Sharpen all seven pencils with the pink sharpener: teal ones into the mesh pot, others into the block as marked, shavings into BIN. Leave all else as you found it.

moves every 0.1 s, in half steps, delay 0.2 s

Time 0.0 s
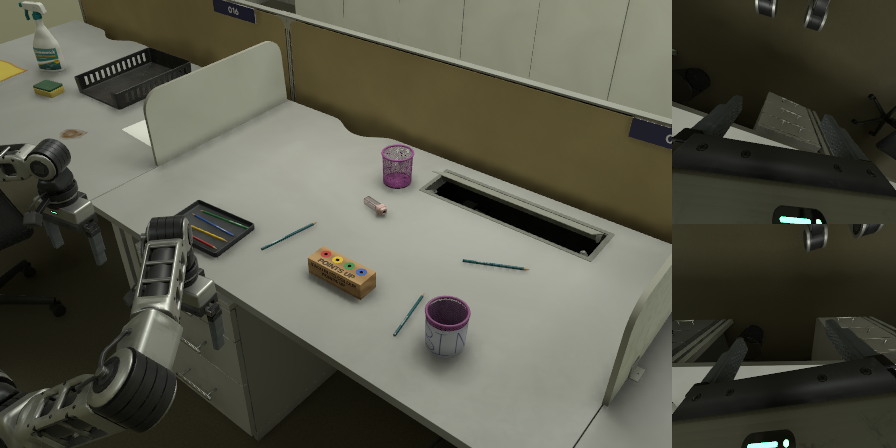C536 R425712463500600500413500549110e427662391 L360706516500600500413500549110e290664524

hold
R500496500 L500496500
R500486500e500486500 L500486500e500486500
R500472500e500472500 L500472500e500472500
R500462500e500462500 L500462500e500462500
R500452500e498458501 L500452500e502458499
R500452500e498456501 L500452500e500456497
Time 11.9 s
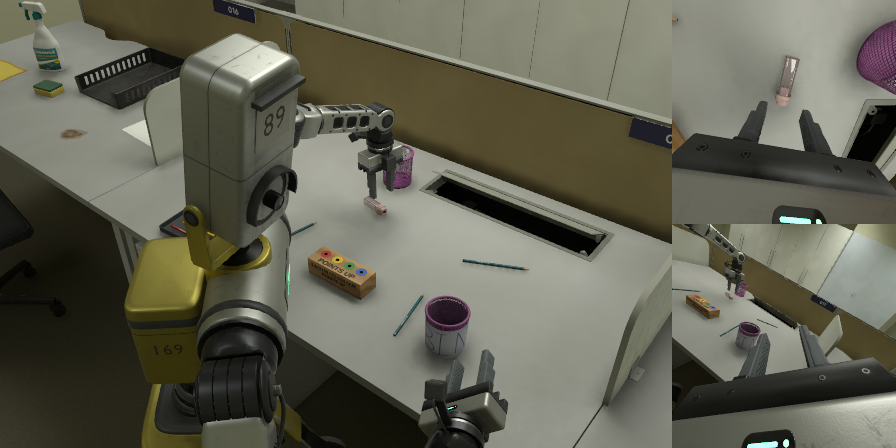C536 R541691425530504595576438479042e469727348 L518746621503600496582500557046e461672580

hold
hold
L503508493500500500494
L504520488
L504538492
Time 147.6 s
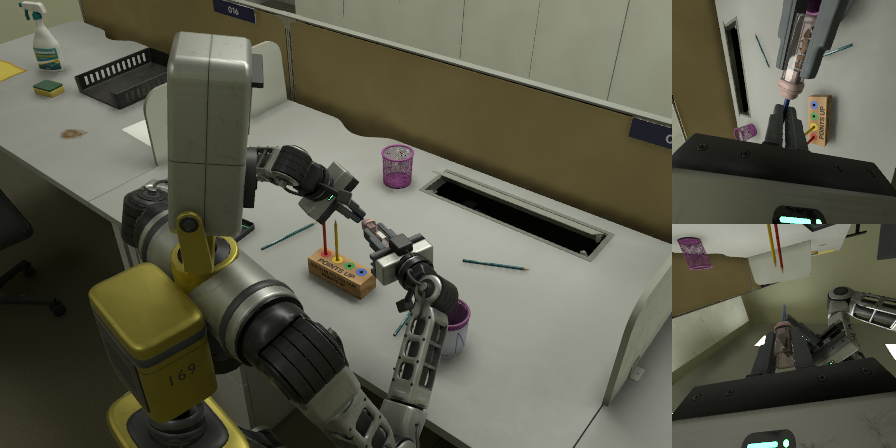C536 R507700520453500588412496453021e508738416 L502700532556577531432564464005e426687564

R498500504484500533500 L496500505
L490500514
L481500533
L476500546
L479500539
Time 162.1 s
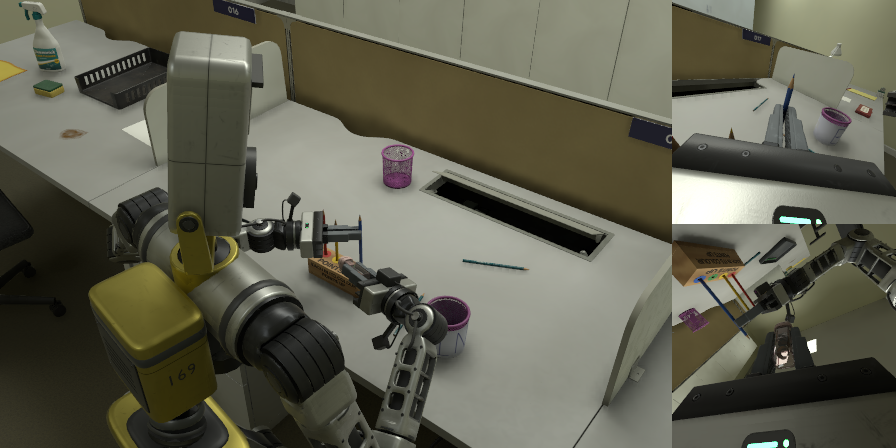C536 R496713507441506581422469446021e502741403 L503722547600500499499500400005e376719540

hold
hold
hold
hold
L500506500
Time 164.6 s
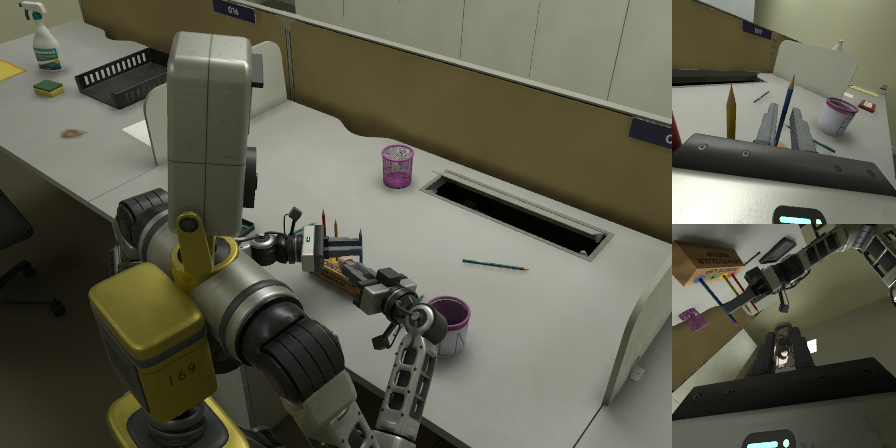C536 R496713507441506581422469446021e502741403 L503732547600500499499500400018e378727531

L460438502
L456428499
L456426499
R500498500501500504500 L458430500
R503490500502498510500 L465438495504504499528
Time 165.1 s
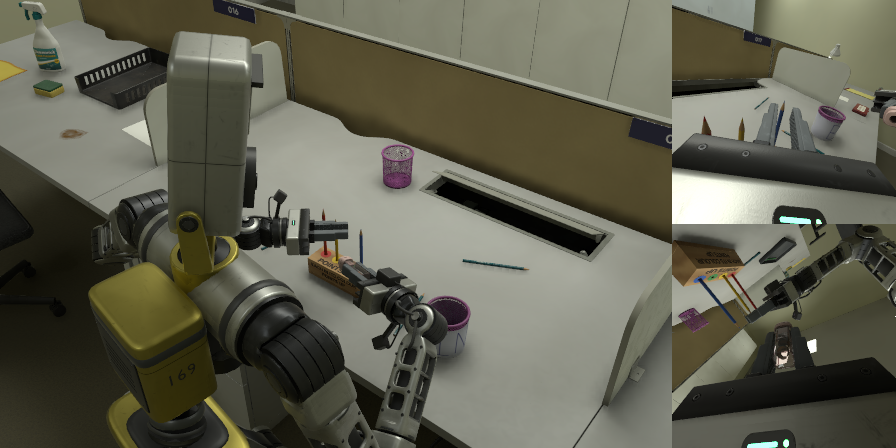C536 R496713507441506581422469446021e502741403 L494718547600500499499500400018e368715538

R508472504505492531500 L487452478518516497500
R512456506505486553500e484506536 L510468461531530495500
R519452506500484573500e474508540 L525486446548544495500
R523454508495482587500e468508535 L533500435562552501500
R527464510487484592500e466506524 L536514440565548508500
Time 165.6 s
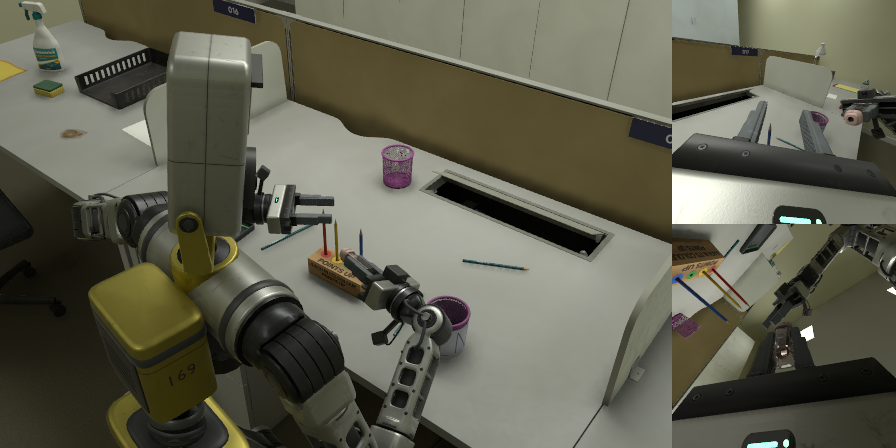C536 R497707508437490577434454441021e500742408 L488703542599500487487513402046e362704542

R529478509478486591500 L536526450565542513500e570486551
R527492508474488582500e494502475 L536536460570536519500e580500541
R524502510473490573500e554488435 L539542472573528524500e594500539
R525516512466492573500e597468412 L545542488578518531500e609494536
R529530514456492577500e600454420 L549540504586510535500
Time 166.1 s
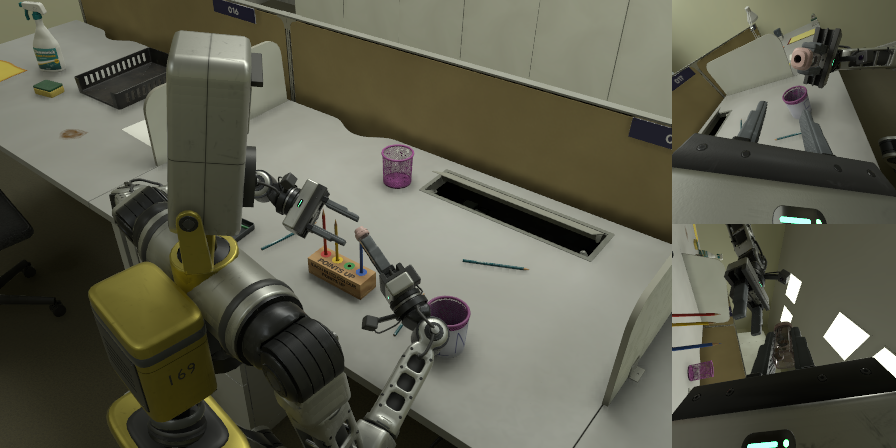C536 R504699510452453574501415447021e493743411 L498708527584529454447560440046e381703555

R532546514449494580500e586450437 L549528522591496536500
R529556514446496580500e571452455 L546512531589484533500
R522556511452498568500e553460470 L536498526574476526500e629462500
R517550510461498552500e536470485 L523492516554476518500e602464492
R509530506476498532500e521482492 L513494494530484508500
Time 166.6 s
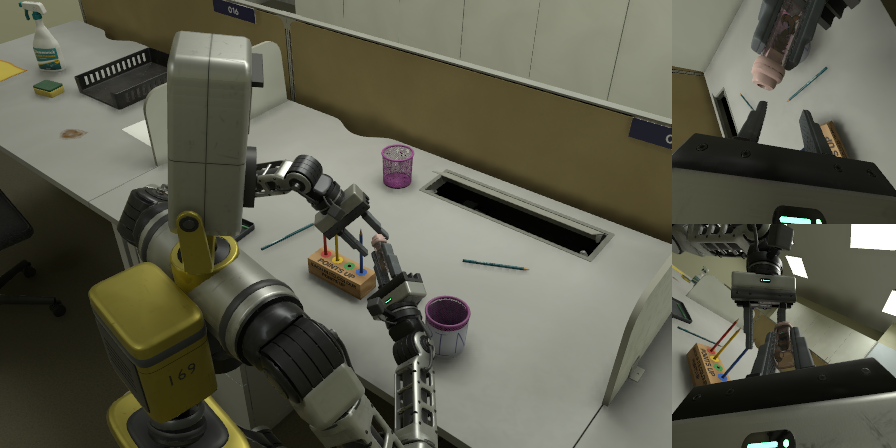C536 R512708514480464591566426485021e517732392 L511717529563578495422563495046e416699562

R504512502489500512500e510492498 L506502471511492502500
Re504498499 L506508459503498500500
L506510457
L505508465
L502506479
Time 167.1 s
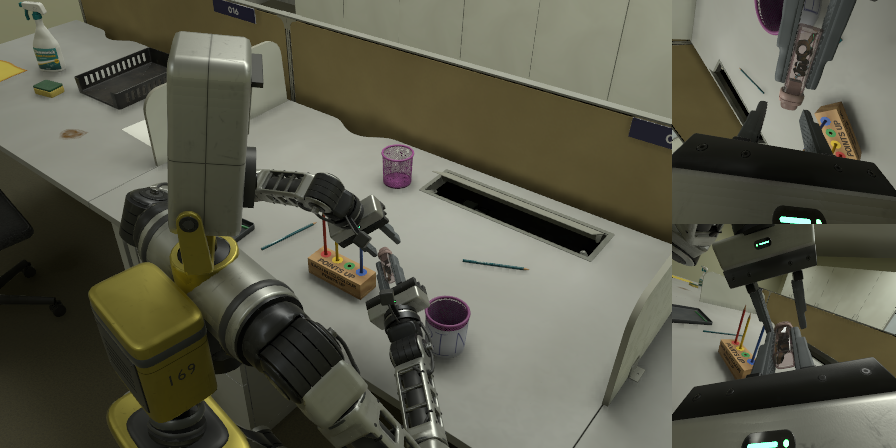C536 R514716515487480597583444500021e523727390 L515716526555580525417556501046e435696558

hold
R500500500501500502500
L500500500
hold
L500500500500500500491
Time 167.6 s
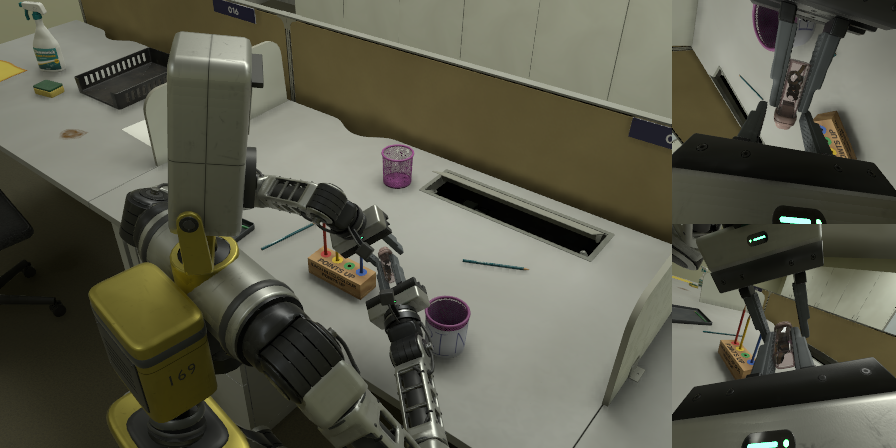C536 R514716515487479597583444499021e523727390 L516718520555580524417556501046e438697556

hold
L500500500500500500491
L500500500500500500491
L500500500500500500491
L500500500500500500491
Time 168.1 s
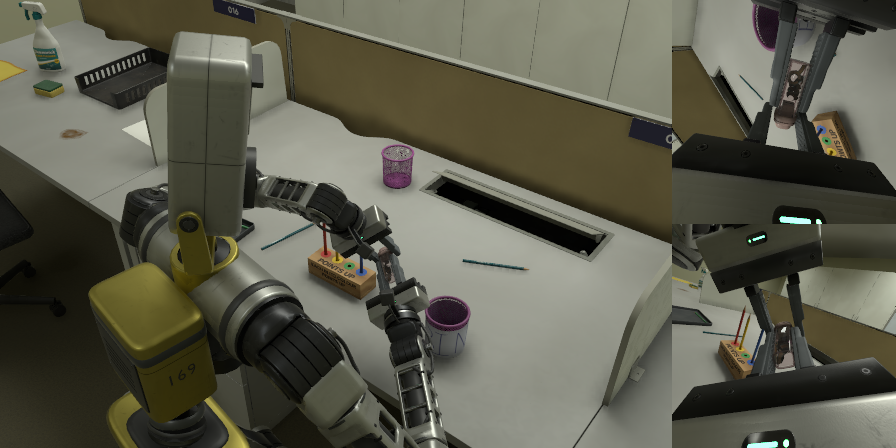C536 R514716515487479597583445499021e523727390 L516718520555580524417556501032e438697556

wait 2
L500498500500500500491
R499500496
R500502490
R503506480 L501500502
R504508471e508482470
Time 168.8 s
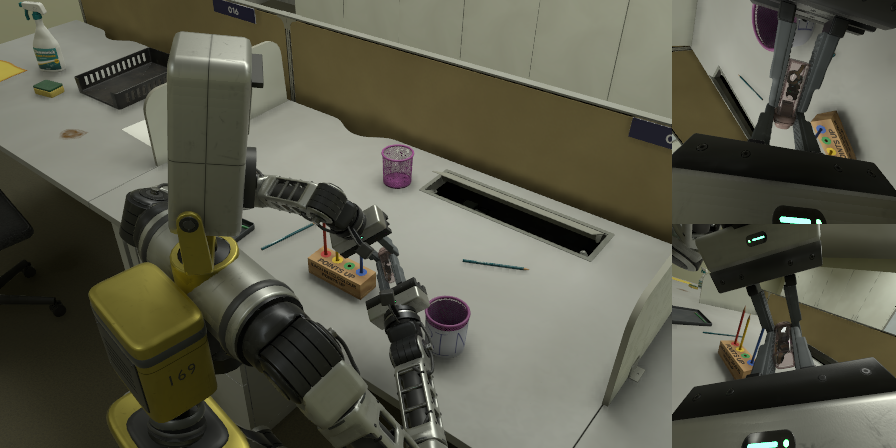C536 R514716515487479597583445499021e523728390 L516718520555580524417556501026e438697556

R504510461e511476463
R504506463e507478465
R505506469
R503504473
R503504480
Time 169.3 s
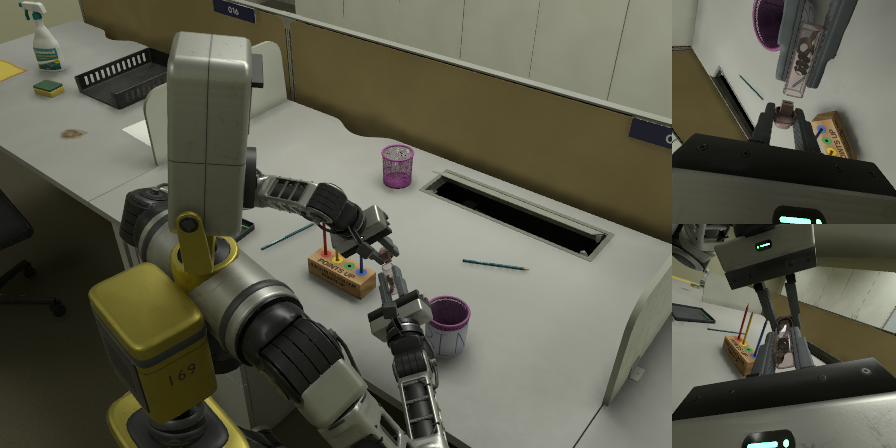C536 R515717508487479597583445499021e524723382 L516718520555580524417556501026e438697556

R503502490e507488493
hold
hold
hold
R506504484496498512500
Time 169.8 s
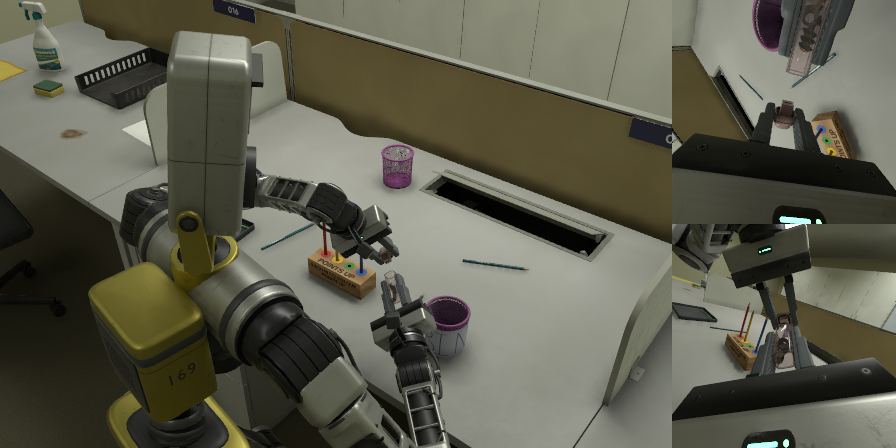C536 R516718503487479597583444499021e525720379 L516718520555580524417556501026e438696556

R514508464492498530500e510468466
R525512438486500554500e518440446
R539516419482504569500e519418433
R539514426485506562500e510424441
R530510449491508546500e501450463
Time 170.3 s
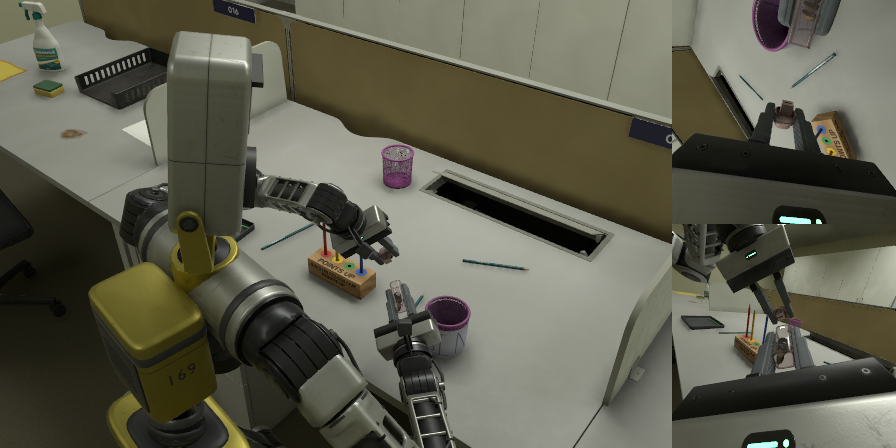C536 R519720495491483598594465503021e527713371 L516718520555580524417556501026e438697556

R516506474496506525500
hold
hold
hold
hold
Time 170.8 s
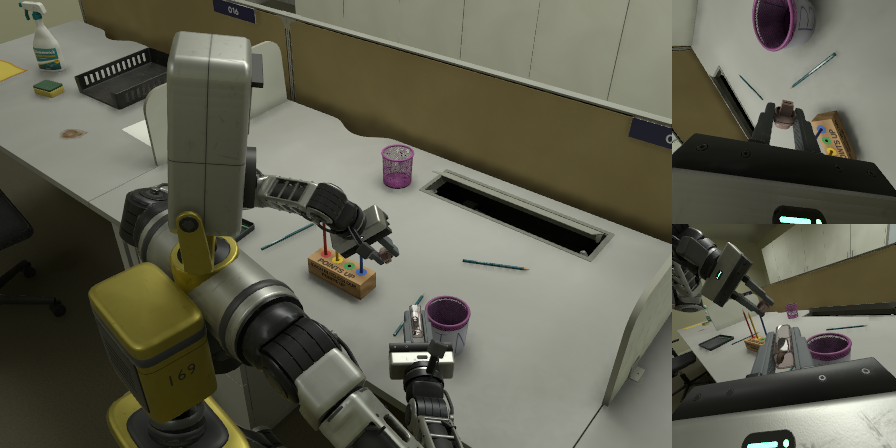C536 R526722483501490599600501499021e528701362 L516718520555580524417556501026e438697556

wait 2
Re489510495
hold
R508504504498504501500e483520497
R518508512496510501500e474536501
R529514521494520502500e460556506
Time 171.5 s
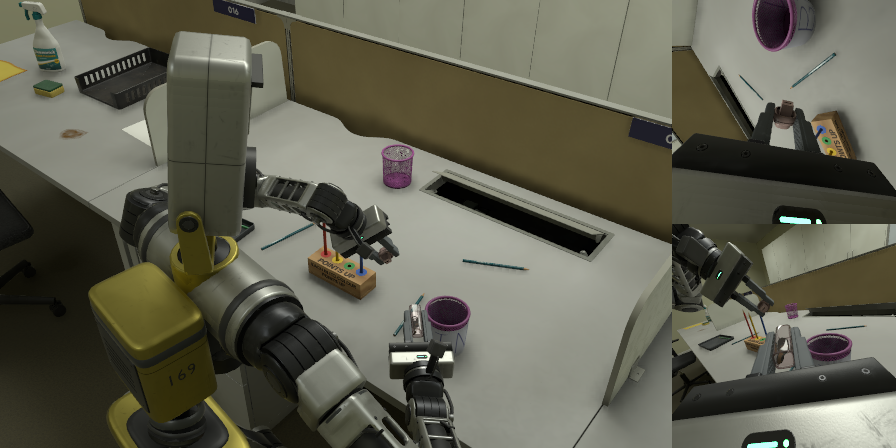C536 R526722484501490599600500499021e527702361 L516718520555580524417556501026e438697556

R538516527493526500500e435582516
R542518529493528500500e399610530
R534516525490522502500e364620549
R522512514488514504500e354604564
R518512505485512503500e379572568
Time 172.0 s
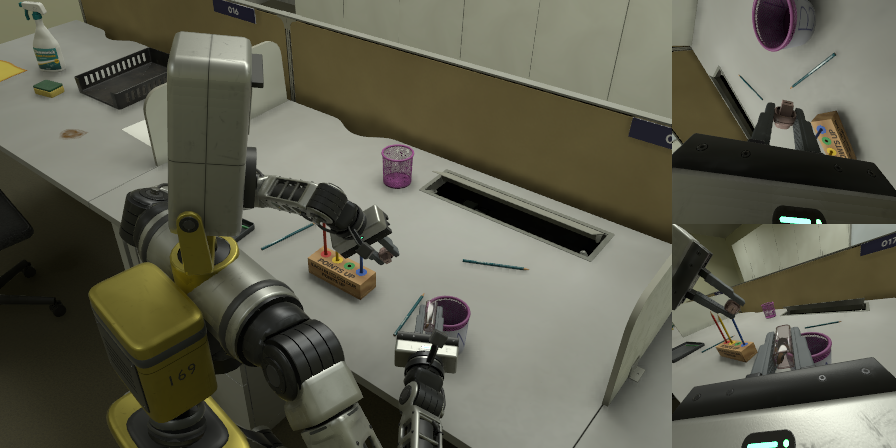C536 R535726491521496598598501479021e512721365 L516718520555580524417556501026e438697556

R516512506483510504500e418546565
R517512510485510506500e448532561
R517508510486510505500
R512508511474508508500
R510510510459506514500e474526606
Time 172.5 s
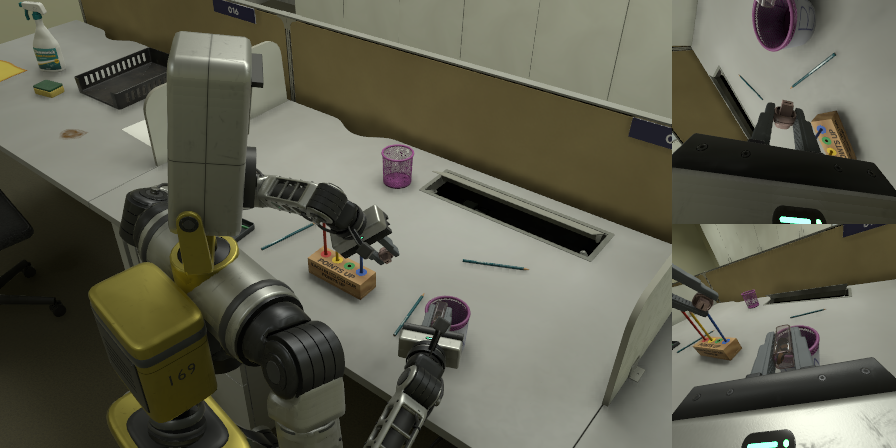C536 R540729493531511595595501469021e484740382 L516718520555580524417556501026e438697556

R509512509449504518500e487520631
R505514507445502519500e509506635
R501514504444500522500e542494615
R501512504444500522500
R501512504448500520500
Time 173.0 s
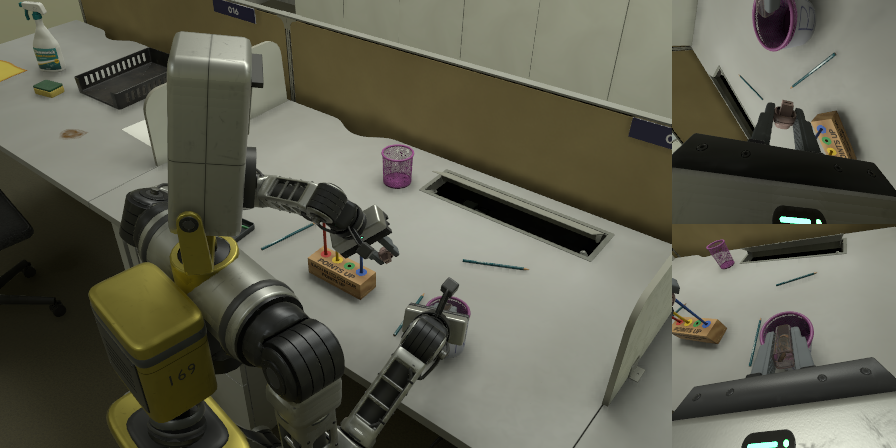C536 R542732495530552580594500465021e479745410 L516718520555580524417556501026e438697556

R502512503452500519500e561474570
R501508502463498514500e536476558
R498504501479498508500e515484538
hold
R500500500498500501500
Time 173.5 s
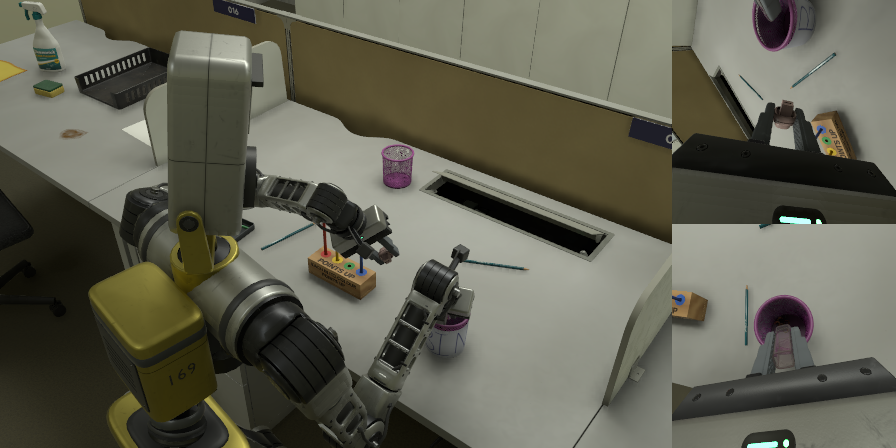C536 R543734496519584551594500465021e495739431 L516718520555580524417556501026e438696556

R500500500
hold
hold
R499486498500498497500
R497470500504496492500
R492456503513490476500
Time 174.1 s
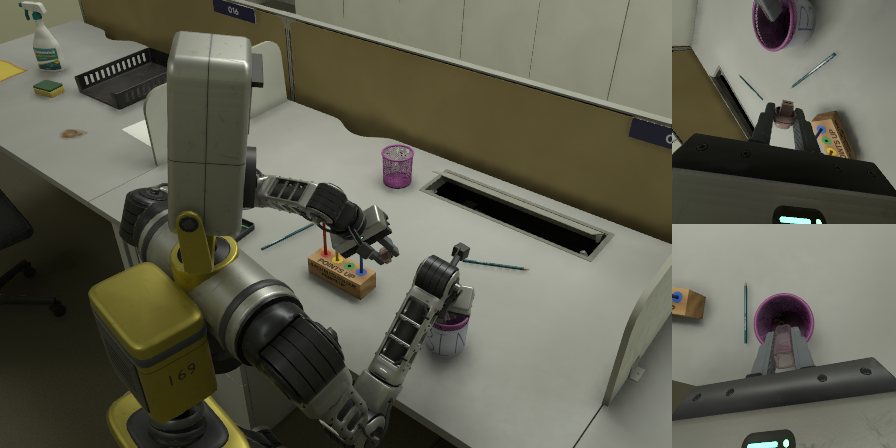C536 R543735496518585549594500465021e495738433 L516718520555580524417556501026e438697556

R486446508524480458500
R476436514539466444500
R467434519548456437500e467528404
R455440519552448439500e472522383
R447452518555442446500
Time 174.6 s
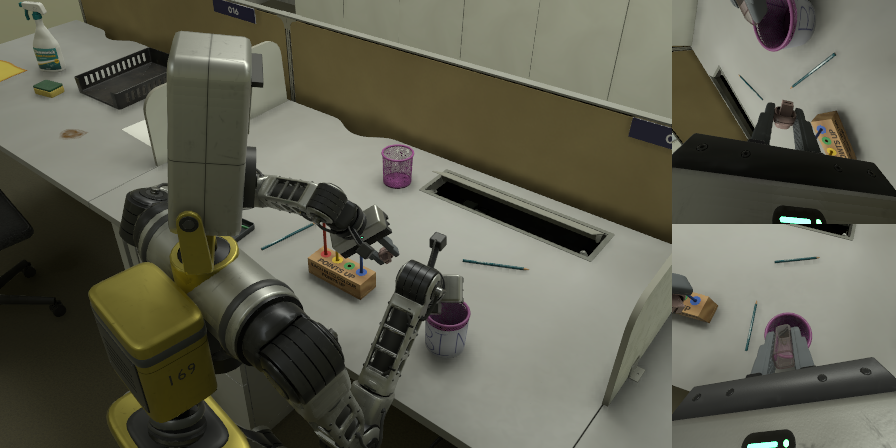C536 R539722498532567568595477478021e492741426 L516718520555580524417556501026e438697556

R445470516556444461500
R448488512552450476500
R454504508545460491500
R462514505538470498500
R468524503534478503500e498494472
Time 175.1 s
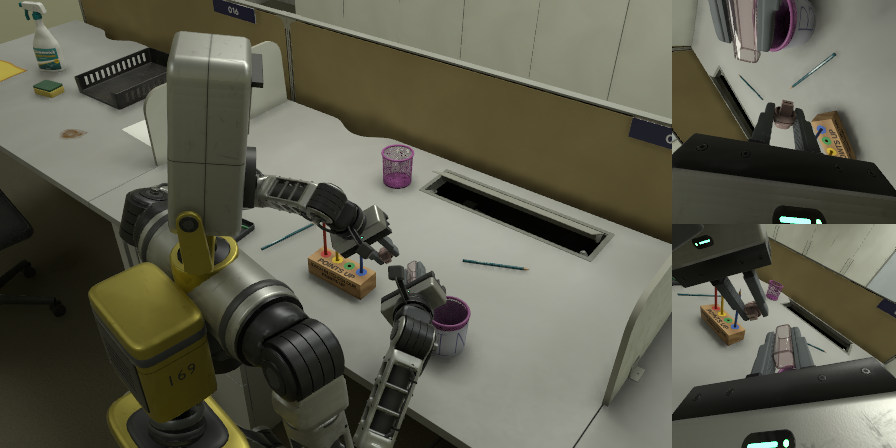C536 R525711503507512599581442502021e490743396 L516718520555580524417556501026e438697556

R473528504529484506500
R480520509522490507500
R483512514515494504500
R489502522
R492496527501500502500
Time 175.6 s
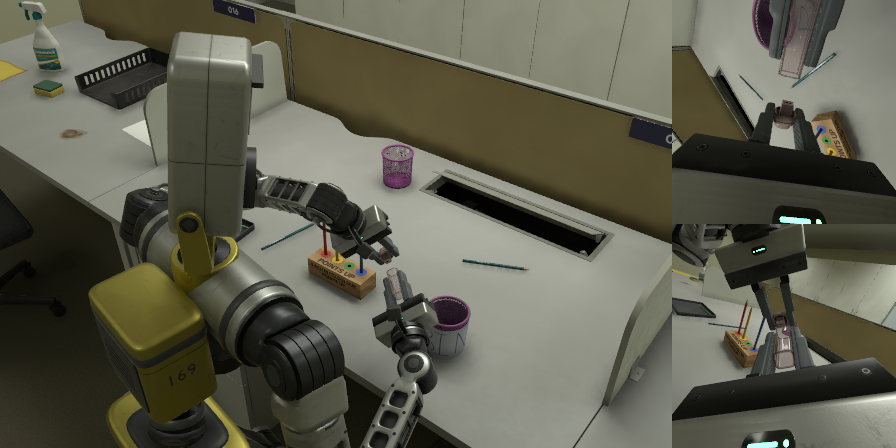C536 R517717504488482598583444500021e487742390 L516718520555580524417556501026e438697556

R498496521
R498498511
hold
hold
hold
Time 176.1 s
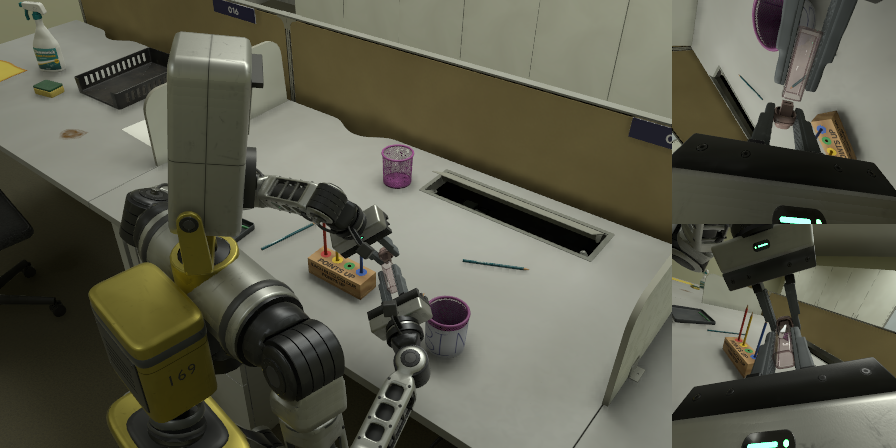C536 R515717510487479597584446499021e486743395 L516718520555580524417556501026e438697556

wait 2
R501498502
R503498508
R502498510
R500498510
R500498510
R498498511
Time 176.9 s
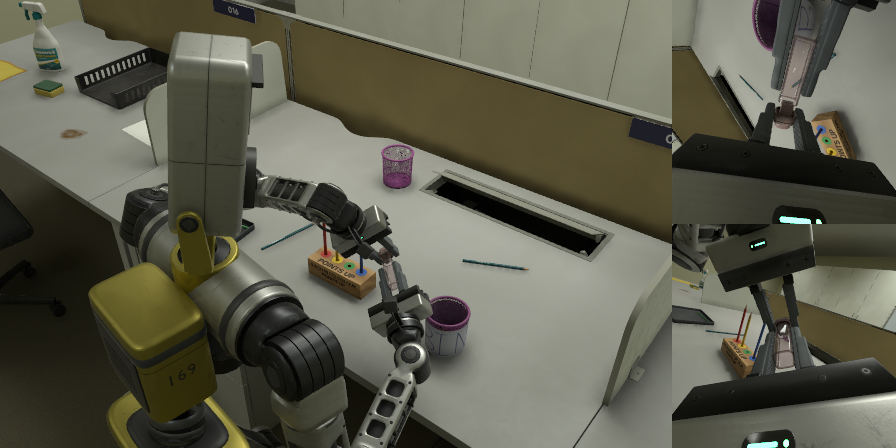C536 R515716511487479597584445499021e487743397 L516718520555580524417556501026e438697556

R498498511
R500498510
R500498510
R498498511
R499498508
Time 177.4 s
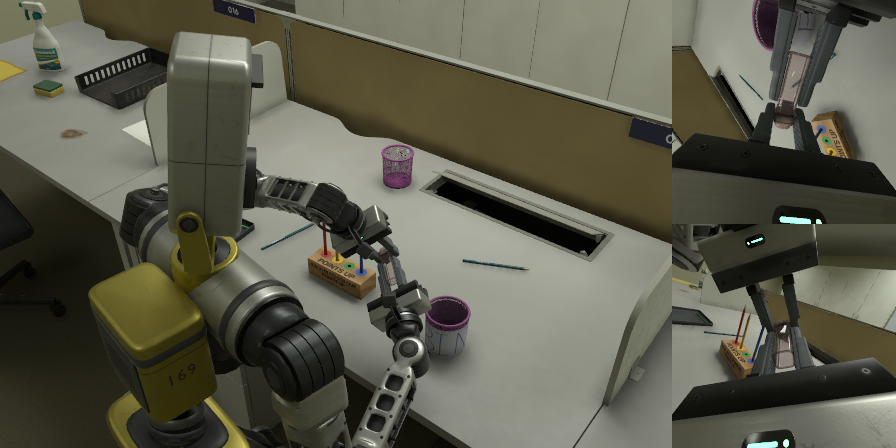C536 R515716514487479597584446499021e488744399 L516718520555580524417556501026e438697556

hold
hold
R500498507
R499498513
R498496521
R496494529
